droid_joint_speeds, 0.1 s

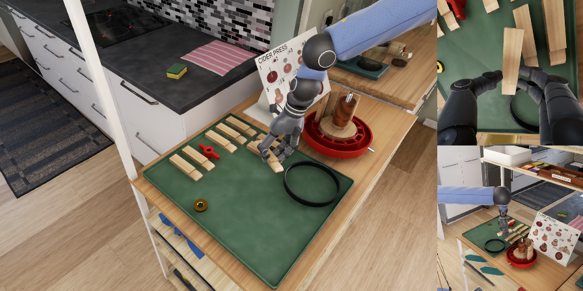R joints 95 40 -124 105 -47 -3 -113, 742 -188 76, 9 20 -97, -8 -97 -21, 26, tips 0 -25 176, 15 24 178, -15 24 178. Torso joints 904. Base. Camera 296 295 736, 61 -38 -69, -53 -85 -1

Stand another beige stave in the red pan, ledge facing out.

[-0.16, 0.63, 0.16, 0.36, 0.44, -0.16, 0.43, 0.92, 0.000, 0.000, 0.000, 0.000, 0.000, 0.000, 0.000, 0.000, 0.000, -0.001, 0.000, 0.000, 0.00]
